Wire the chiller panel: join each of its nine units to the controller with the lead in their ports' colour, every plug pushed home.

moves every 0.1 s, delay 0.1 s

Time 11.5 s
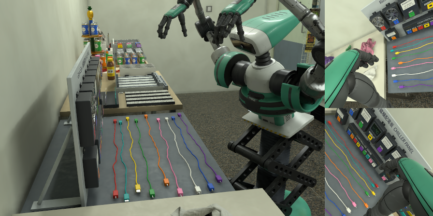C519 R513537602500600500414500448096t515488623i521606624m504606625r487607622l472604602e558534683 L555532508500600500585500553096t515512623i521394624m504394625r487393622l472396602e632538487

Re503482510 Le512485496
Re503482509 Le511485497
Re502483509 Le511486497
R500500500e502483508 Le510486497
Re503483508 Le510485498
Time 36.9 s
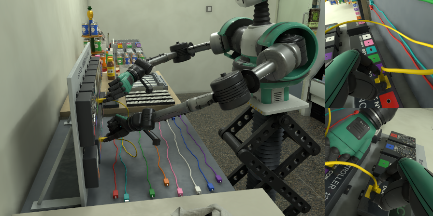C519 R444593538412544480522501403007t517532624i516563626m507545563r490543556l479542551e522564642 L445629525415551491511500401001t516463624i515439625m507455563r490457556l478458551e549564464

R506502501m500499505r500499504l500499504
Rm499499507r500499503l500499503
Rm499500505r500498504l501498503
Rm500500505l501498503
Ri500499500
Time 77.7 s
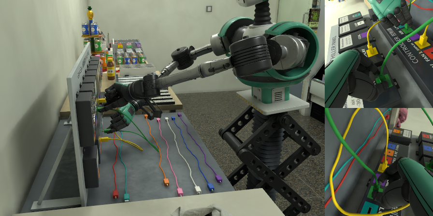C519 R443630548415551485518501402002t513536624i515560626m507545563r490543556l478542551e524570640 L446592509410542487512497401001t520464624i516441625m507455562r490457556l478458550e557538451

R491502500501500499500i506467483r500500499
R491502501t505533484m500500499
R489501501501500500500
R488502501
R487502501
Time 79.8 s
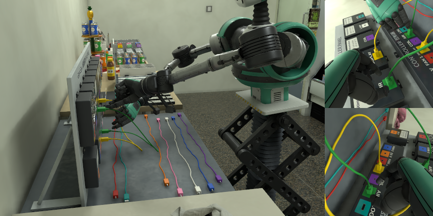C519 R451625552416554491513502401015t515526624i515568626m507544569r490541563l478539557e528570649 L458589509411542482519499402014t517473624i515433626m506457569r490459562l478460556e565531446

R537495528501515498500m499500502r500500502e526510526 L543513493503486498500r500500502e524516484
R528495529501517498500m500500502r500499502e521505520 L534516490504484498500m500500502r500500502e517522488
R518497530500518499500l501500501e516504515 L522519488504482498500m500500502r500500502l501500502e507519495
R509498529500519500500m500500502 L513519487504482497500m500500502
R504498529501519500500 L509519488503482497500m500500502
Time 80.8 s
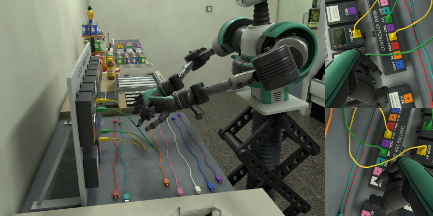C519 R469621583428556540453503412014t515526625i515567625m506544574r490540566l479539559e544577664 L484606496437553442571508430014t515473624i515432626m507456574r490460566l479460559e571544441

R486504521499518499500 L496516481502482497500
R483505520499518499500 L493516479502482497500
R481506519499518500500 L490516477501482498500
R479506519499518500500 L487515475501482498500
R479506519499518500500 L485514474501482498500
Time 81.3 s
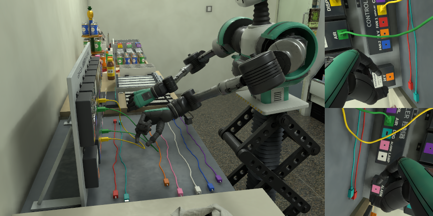C519 R462623596445558561427502432014t515526625i515567625m506544574r490540566l479539559e542581659 L482615485462558428590506458014t515473624i515432626m507456574r490460566l479460559e564548446

R479506519498518500500 L484514474501482498500e484505513
R479506520498518500500 L484514474501482497500
R479507520499518499500e489502483 L484514474501482497500
R479506520499518500500 L485514473501482498500
R478507519499517500500 L484515473501482498500
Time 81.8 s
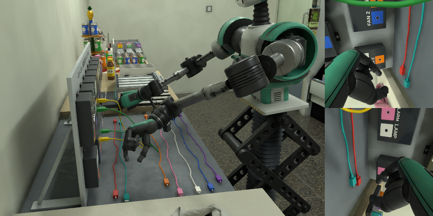C519 R452627607469560574408501460014t515526625i515567625m506544574r490540566l479539559e537584650 L475623470491560421600502490014t515473624i515432626m507456574r490460566l479460559e556551452

R475514516499516500500 L480521476501484498500
R473520512499513500500 L477526480500488499500
R477523506499507500500 L479526487500493500500
R483519501 L484521494
R492511499500500501500 L492512498
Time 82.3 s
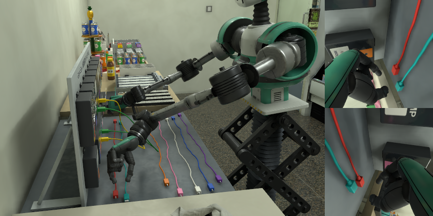C519 R440635615489561578401501485014t515526625i515567625m506544574r490540566l479539559e531585636 L466635458514561422599499517014t515473624i515432626m507456574r490460566l479460559e548560464

hold
R500500500 L500499500
hold
R500500500
hold
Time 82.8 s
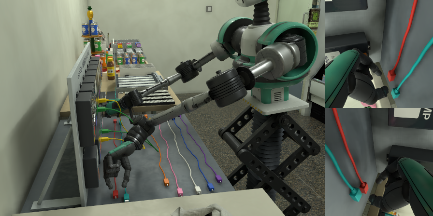C519 R438638614489561578401500485014t515526625i515567625m506544574r490540566l479539559e531586633 L464638458513561422599500516014t515473624i515432626m507456574r490460566l479460559e547563467

hold
R501499501
R502497501
hold
hold
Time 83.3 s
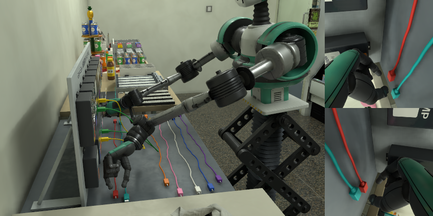C519 R438638615489561578401500485014t515526625i515567625m506544574r490540566l479539559e531586634 L464638458513561422599500516014t515473624i515432626m507456574r490460566l479460559e547562467

R501500500 L500500500
R501505500 L500504501500502500500
R501510500 L499508502501503500500
R501512499 L498510501501503500500
R501512499 L498511500
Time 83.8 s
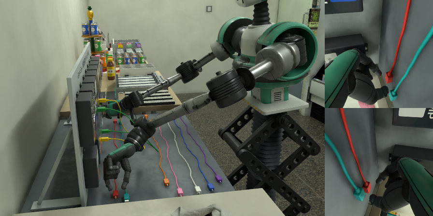C519 R439640615489561578401500485014t515526625i515567625m506544574r490540566l479539559e531587634 L463640458511562422599500513014t515473624i515432626m507456574r490460566l479460559e547563467

R501511499 L498511500
R500509500499500500500 L498509500
R500506500 L499505501
hold
Rt502500500
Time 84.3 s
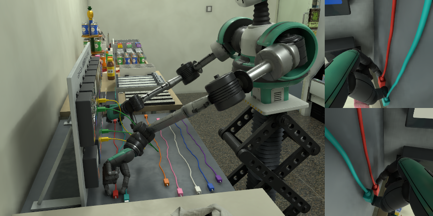C519 R439645614489562578401500485014t514526625i515567625m506544574r490540566l479539559e532588632 L462644458510562422599500512014t515473624i515432626m507456574r490460566l479460559e546566469

Li501501499
Rt502504500i500497500 Lt501498500i501506499
Rt501506500i500495500 Lt501495500i501507500
R501501501t501506500 Li500505500
Rt501506500i500494500 Lt500496500i500506500
R502500501t501506500i501494500 Lt500496500i501507500
Rt501506500i501493500 Lt500496500
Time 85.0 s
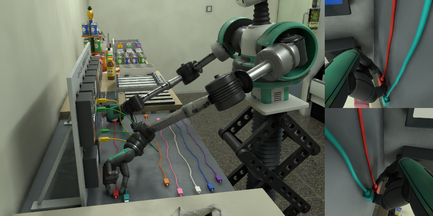C519 R439645614488562578401500485007t514532625i515563626m506544574r490540566l479539559e532588632 L462644459510562422599500512007t515469624i515438626m507456574r490460566l479460559e546566469

Rt501504499i501495499 Lt500499500i501504499
R500501500t502511496i502488496m500500498r500500498l500500499 Lt501492497i502511496m500500499r500500499l500500499
Rt503518493i504481492m500500497r500500497l500500497 Lt501484495i503518493m500500497r500500497l500500497
Rt503521492i504479491m500500497 Lt502480492i504521491
R505494500t503521492i504479491m500500497r500500497l501501497 L504495500m500500497r500500497e500493496
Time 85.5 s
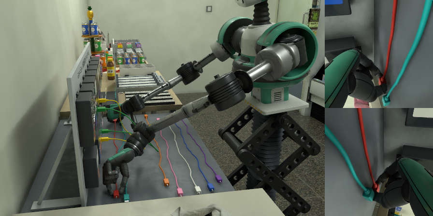C519 R439645615488562578401500485003t514535624i516560626m506544573r490540564l479539558e532588632 L462644458510562422599500512004t515467624i516441626m507456573r490460565l479460558e547566469

R512482501500499500500m500500497r500500497 L510483501t503480493i504521492m500500497r500500497l501499498e504485486
R520470497501496500500t503517494i501482493m500500497l501501498 L516471503499503499500t502483495i502518494m500500497l501499498e510478475
R528466489501492499500t504515495i498484494m500500497r500500497l500500498e507493529 L523463506499507499500t502485495i500516494m500500497r500500497l501499498e516475469
R532469479501488499500t506517494i499482493m500500497l500500498e507492526 L525464508499511498500t504483495i499518493m500500497l500500498e520475468
R533475472502485499500t506520493i501480492m500500497r500501497l500500498 L523468509499513497500t505481494i502520492m500500497r500499497l500500498
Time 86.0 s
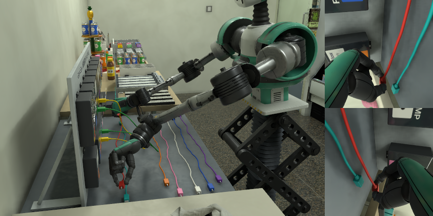C519 R447635612484562577402500479002t512535624i518560626m506544568r490540560l479540554e534587642 L468634460506561421600499507003t514467624i517442626m507456568r490460560l479459555e551558460

R533481467502483499500i503479492m500500497l500501498 L521474510498515496500t504480493i503520491m500500497l500500498
R531482466502482499500t504521492m500500497r500501498 L520476510498516496500m500500497r500499498l500499498
R531482467502482499500m500501498r500501499l500501499 L520476510498517497500i504520492r500499498
R532482467502482499500 L521475510499517497500
R532482466502482499500 L520476509499517497500m500499499r499499499
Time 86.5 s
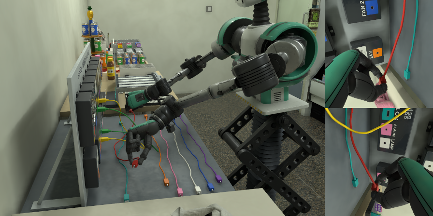C519 R462623596461560570413502450002t515535624i518560626m506545563r490542557l478541551e538585650 L479619465487559420598494480003t516467624i516442626m507456564r490459557l478459551e563548446

R530483467502483499500r499501499e498496502 L518478507498516497500e528486484
R527486466502483499500e496496499 L515480505499516499500e529488486
R524489465501482500500 L512482504499516500500t505480493i499521491r500499500
R521493463501482501500t504518494i500482493 L509484501499517502500t505486496i498515494
R516497461500482502500t504512497i499488496m500500499 L506486498500517503500t505488496i498513495
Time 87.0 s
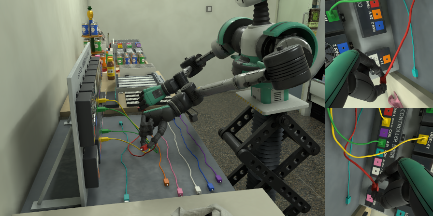C519 R477615577441558556434505425002t515535624i519560626m506545563r490543556l478542551e538583651 L487608469465558426587490451003t514466624i519442626m507455563r490458556l478458551e579542437

R511501459500482502500t504510497i499490496 L503488495501516504500t504489497i501510497r500499499
R508505458500482502500i501490497 L499490493501515505500t501489497
R505507458499482503500t502513496i501488496e493502486 L497491492500516506500t500490497i501509497
R504508458499482504500t501515495i502486495e493501486 L497492491500516506500t500489497i502512496
R503509458499482503500t501516494i502484494e494502485 L497493491501516506500t500490497i502511496
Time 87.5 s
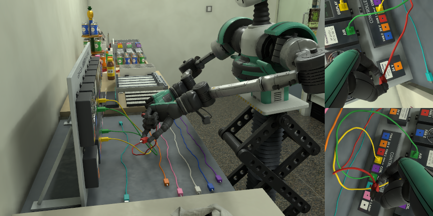C519 R482616554423555533462504407003t517534625i515560626m506545562r490543556l478542551e535586644 L487602468440554440569496427004t518467624i516441626m507455563r490457556l478458551e597543433

R501509458498482503500t501518494i503482494e494502484 L497492491501516506500i501510497
R492511460498483503500t502520493i504480493e492500484 L494493491501515506500t499490497i501510497
R480514463499483502500t502521492i504479492 L490493491501515506500
R468515469499485501500 L483494490500516505500t499491497
R459516477499487501500 L475495489499517504500
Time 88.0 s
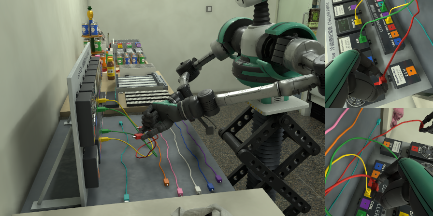C519 R479622531414551507493501400003t516535624i518560626m506545562r490543556l478542551e531586635 L484598464421547461545503411004t517467624i516441626m507455563r490457556l478458551e606545432

R455516483499489500500 L467496490498516504500
R455515485499490500500 L462497491497513503500
R460512488499492500500 L464498493497510502500
R468510491499494500500 L471498495498508501500
R480506495499496500500 L482498497499505501500
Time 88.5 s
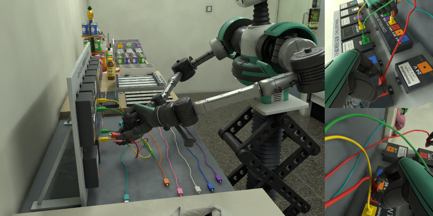C519 R457630520414550489513501401002t515535624i518560626m506545562r490543556l478542551e525581624 L467596459411541482521501402004t517467624i516441626m507455563r490457556l478458551e590543434

R491502498 L493499499
Rt504517494i501481493
Rt503511497i500487496 L501499500
Rt503509497i500489496
Rt502510497
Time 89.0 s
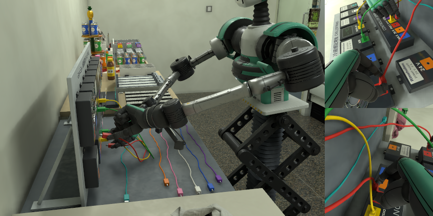C519 R452632518414550486516500401003t516535624i517560626m506545562r490543556l478542551e524580620 L462596458410540485516500401004t517467624i516441626m507455563r490457556l478458551e585543435

Ri500490497
hold
R500499500 L500499500499501500500t499491498
R498497500501499500500 L498498499498504499500
R496496500501498500500t500510497m500500501 L496497498498507499500
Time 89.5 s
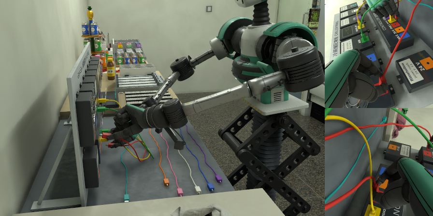C519 R452632518414550486516500401004t517534625i515560626m506545562r490543556l478542551e524580620 L462596458410540485516500401004t516467624i516441626m507455563r490457556l478458551e585543435

R494495500501497500500 L496496499498508499500
R494497500i501491497 L496497499499507499500t500492498i502510497
R495497499 L497498499499504499500r500500501
R496499499 L497499499
R496499499 L497498500
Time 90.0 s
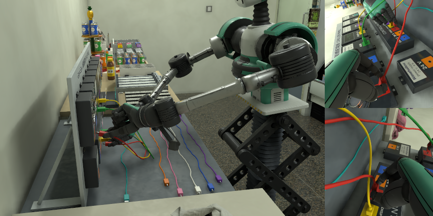C519 R449630518415550484519501402004t516534625i515560626m506545563r490543556l478542551e521576619 L460595458409542495504496400005t516467625i516441626m507455563r490457556l478458551e581541437

R496499500 L496497500
R497498500 L497496500
R497498500 L497495499
R497498501t500509497 L497494499t499490497i501511496
R496498501 L496495499t499488496i501512495
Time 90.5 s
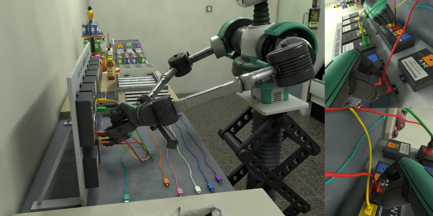C519 R447629518415550484519501402004t516534625i515560626m506545563r490543556l478542551e521574618 L459593457409542495504496400005t516468625i516441626m507455563r490457557l478458551e579540437

Ri502489497 Lt500486495i502514495r500500499
Rt499511497i502488496 Lt500484495i502515495
Rt499513496i502486495 Lt500483494i503517494
Rt500515496i503484495 Lt500483494i503518493
Rt501516495i503484495
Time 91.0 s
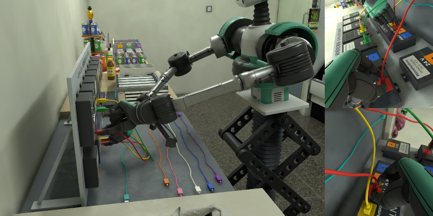C519 R447629518415550484520501402003t515534624i516560626m506545563r490543556l478542551e520574618 L458592457409542495504496400004t516467624i516441626m507455563r490457556l478458551e579540438

Rt501518494i503483494
R498500501t501518494i502482493 L499499500
hold
hold
Lt500488497i502513496
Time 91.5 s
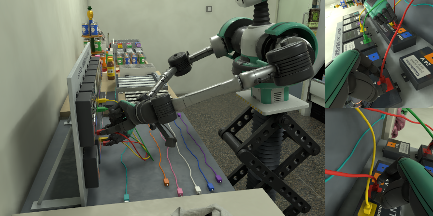C519 R447629518415550484520501402003t515534625i516559626m506545563r490543556l478542551e520574618 L458592457409542494504496400004t515467624i516442626m507455563r490457556l478458551e579540438

Lt500493498i502509497
Lt500492498
Lt500491497
Lt500491498
Rt502522492i503479491 L499500500t500490497i501510497m500500501r500500501
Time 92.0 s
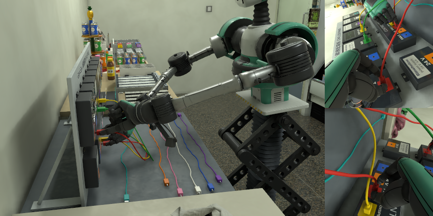C519 R447629518415550484520501402003t515534625i516559626m506545563r490543556l478542551e520574618 L458592457409542494504496400005t516467624i516441626m507455563r490457556l478458551e579540438

R498500500t503532485i505469484 L498500500t501485495i502515494
R497501499t504534484i507468483 L497500500t501484495i502516494
R496501500501500500500 L497500500t501481493i503520492m500500499r500500499
R494500501i506468483 L496500500t502477492i504522491
R492500501 L494500499499500500500t502474490i505525489
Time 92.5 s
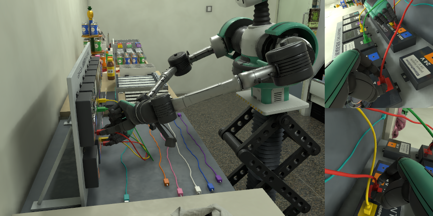C519 R447629517415550484520502402002t515535624i516559625m506545563r490543556l478542551e520573617 L458592457409542494504496400004t516467624i516442625m507455563r490457556l478458551e578540438

R491501501501500500500 L492500499t502472488i505528487
R489501501 L491500498499501500500t502469486i506531484
R488501501 L490501498t503468485i507533483
R489502502
R489502502
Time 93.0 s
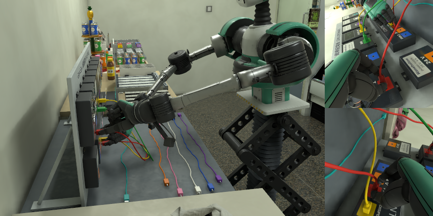C519 R446629517415551484521503402002t516535624i516559625m506545563r490543556l478542551e519571616 L457592457409542495503495400002t516465624i516441626m507455563r490457556l478458551e577540439

hold
hold
R488503502501500500500t502534483i506466482 L490502498t502468485i507534482
R487503501t502535483i506466481 L489503498t502468484i507535481
R487504501t504535482 L489504498499500500500t502467484
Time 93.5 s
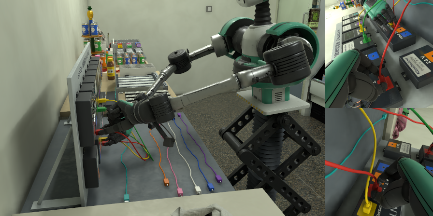C519 R446629517416551483521503402002t516535624i516559626m506545563r490543556l478542551e519571616 L456592457409542495503495400002t517465624i516441626m507455563r490457556l478458551e576540439

R488505502 L491505498
R488505502
R488504502
R488501502 L491501498
R488499502 L491499498
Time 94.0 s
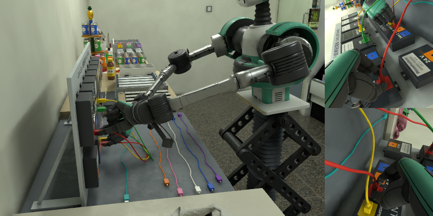C519 R446629517416551483522503402002t516535624i517559625m506545563r490543556l478542551e519571615 L456592457409542495503494400002t517465624i516441626m507455563r490457556l478458551e575540439

L491499498
hold
R490502502 L491501498
R490503502 L491502498
R490504502
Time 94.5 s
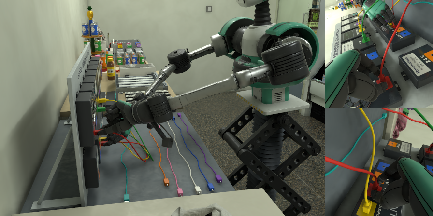C519 R445629517416551483522503402002t517536624i517560626m506545563r490543556l478542551e519570615 L456592457409542495503494400002t517465624i516441626m507455563r490457556l478458551e576540439

L491502498
R490503502
hold
R491502502t502527488i504472487 L492502498t500475490i505528487
R495502501t500509497i501490497 L495501499t500491497i502510497
R499501500t500499500i500501500 L498501500t500501500i500499500
R500501500t500499500i500501500 L499500500t500501500i500499500
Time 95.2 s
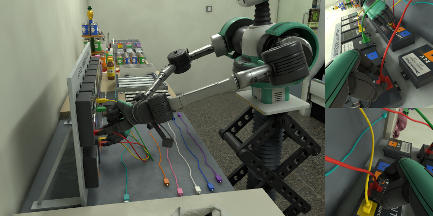C519 R445629517415551483521503402002t516535624i517560626m506545563r490543556l478542551e519570615 L456592457409542495503494400003t517465624i516440626m507455563r490457556l478458551e576540439

R500500500t500499500i500501500 L500500501t500502500i500499500
R502499500t500498500i500501500 L502499501t500502500i500498500
R504496501t500494500i499505500m500500502r500499501l500499501 L504497501t500505500i500494500m500500502r500501501l500501501
R509490502t500493500i499506499m500501504r501497503l500500503 L508490502t499506500i499494499r500503503l501502503
R515483503t499495500i499503499m500499506r500498506l501498505 L515486503500499501500t499504500i499496499m500502507r500502506l501502505
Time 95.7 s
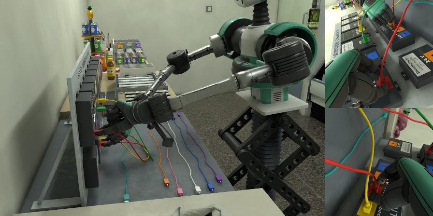C519 R445629517415551484521504402008t516531624i516564626m506545563r490542556l478542551e519571616 L456592457409542495503494400009t517470624i516437626m507455563r490457556l478459551e577540438

R529484508499502499500t499498500m500499504l500499503e502500524 L529492503500498501500t499501500m499502508r500500505l500500504
R542488513499505498500m500498505r500500503l501498504e508508531 L543501505500497501500m499501507r500500503l500500503
R549490515499506498500r500500502e511512532 L550507506501494501500i500501500m500501503r500500502e555514489
R551490517499506498500m500499504r500500502l501499503 L550510506502492501500m500500502r500500502l500500502e556519493
R550492520499507498500m500500502r500500502 L540514504503488501500t499500500m500499502r500500502
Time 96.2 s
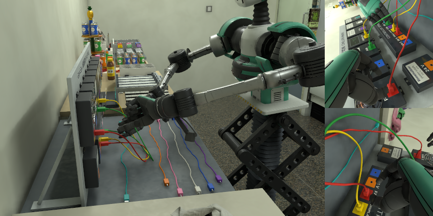C519 R462622522416552488515502401014t515526624i515567625m506543571r490540563l479539557e521572630 L473590459409540489509495401013t516473624i515432625m506457572r490459562l478460557e597541433

R546491523499509499500m500500502r500500502 L528514503503485500500r500500502l500500502
R535493530499513500500r500500502l500500501 L517514502504483499500r500500502
R523493537500517501500m500501501 L509513501505482499500
R510495539500519502500e512507517 L506514500505482499500
R500496539500519503500e510504514 L506514500505482498500
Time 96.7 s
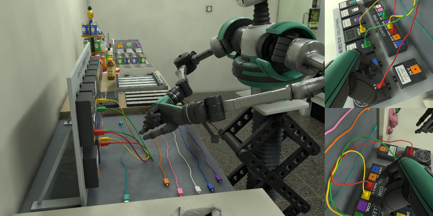C519 R483617537415553504495499400014t515526624i515567625m506543574r490540566l479539559e530579643 L487597460415541468536502407013t515473624i515433625m506456574r490459566l478460559e612546433

R496497539500519504500e509504512 L506514499504483498500
R495496539501519504500e509503510 L505513499504483499500
R493498538501519503500e508503508 L504513500504482499500
R491499537500520502500e506503506 L503513500504482499500e483502500
R488502536499520501500 L500514499504482498500e479504500
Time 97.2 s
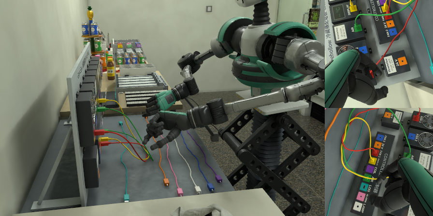C519 R482615559418548532462498407014t515527624i516567625m506544574r490540566l479539560e534580650 L491604458430547446564508424013t515473624i515433625m506456574r490459566l478460559e609546433

R486504534499519500500 L498515499504482498500e475505501
R483506532499519499500 L494513498503482498500
R481508530498519498500 L492515499502482497500
R479509529498519497500 L489514499502482497500
R478511528498518497500 L488515499502482497500
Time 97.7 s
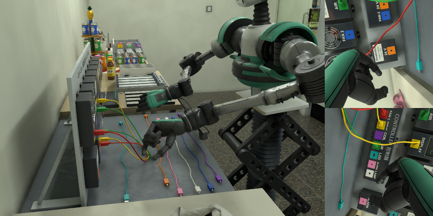C519 R474617578435550557432496426014t515527624i516567625m506544574r490540566l479539560e536582651 L490612457453553429586509450013t515473624i515433625m506456574r490459566l478460559e594549434

R478511528497518497500 L487515498502482496500
R478510529497518497500 L486514498502482496500
R478510529497518497500e495500494 L486515498502482497500e462506517
R478510528497518497500e494499492 L485515498502483497500
R477510529497518497500 L485514498502483497500
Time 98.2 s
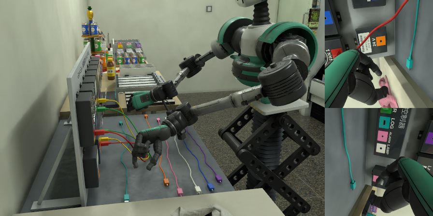C519 R464623594460556573412497453014t515527624i516567625m506544574r490540566l479539560e536583649 L484621455482558421598505481013t515473624i515433625m506456574r490459566l478460559e574552440

R477511529497518497500 L485515498502482497500
R475518525498516498500 L482522497502484497500
R472523519498513499500 L478527497502488498500
R476524510499508499500 L480527497501493499500
R482520502 L484521498500497500500
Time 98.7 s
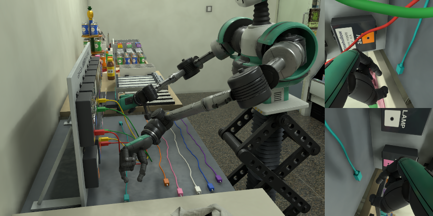C519 R452632608487561578401500483014t515527624i516567625m506544574r490540566l479539560e533584641 L475631454508561421599500511013t515473624i515433625m506456574r490459566l478460559e558559453

R491512499 L492512499
L498503499
hold
L500499500
hold
